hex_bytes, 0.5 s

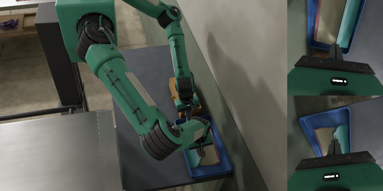R 254 1174 683, 15 99 3, -97 15 -18, 2. L 226 1173 876, 19 97 -16, -97 16 -19, 2. Base. Camera 2126, 0 75 66, 100 0 0

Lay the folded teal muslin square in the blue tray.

8016219AE9897F6800FA37B062699F98B804818FEE800800800
